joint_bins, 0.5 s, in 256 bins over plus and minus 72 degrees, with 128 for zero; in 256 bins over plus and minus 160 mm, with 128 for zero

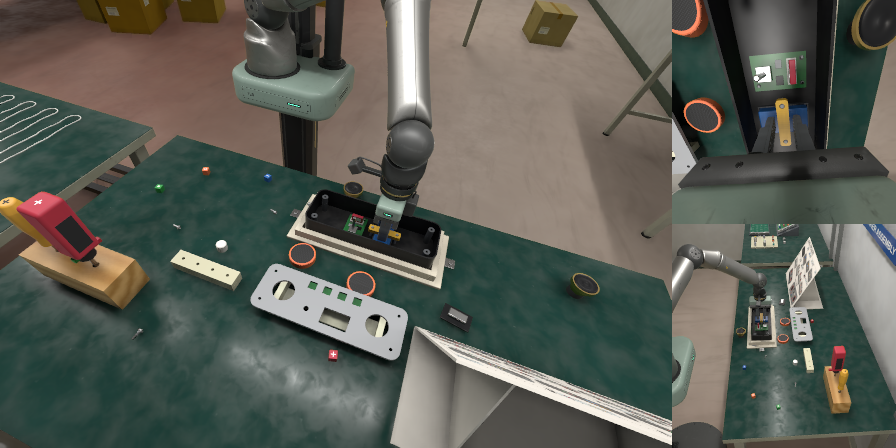R joints -72 62 -37 80 42 52 114, 433 470 35, 0 0 -100, -100 1 0, 25. Torso joints 544. Base. Camera 888 486 550, -63 -18 -76, -34 94 6

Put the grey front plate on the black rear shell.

128 124 125 128 128 132 126 55 128 128 128 128
